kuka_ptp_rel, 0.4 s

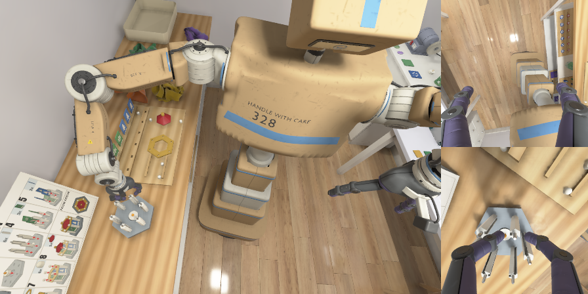R joints 86 64 -123 90 -54 -2 -14, 330 -483 124, 1 0 -100, -65 76 -1, 31, tips 0 -24 146, 0 23 146. L joints 147 24 -102 110 -83 52 -96, 294 183 533, 0 0 -100, 0 -100 0, 126, tips 0 75 146, 0 -74 147. Torso joints 661. Base. Camera 506 -143 972, -50 -4 -86, -23 97 8

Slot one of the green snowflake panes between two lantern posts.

R: PTP_REL {A1 2.65, A2 8.43, A3 0.94, A4 1.04, A5 -3.72, A6 0.81, A7 -0.26}
R: GRIP(30.7)
L: PTP_REL {A1 0.19, A2 -0.20, A3 -0.06, A4 -0.32, A5 -0.15, A6 0.22, A7 -0.25}
SET_torso({t1 -1.3})
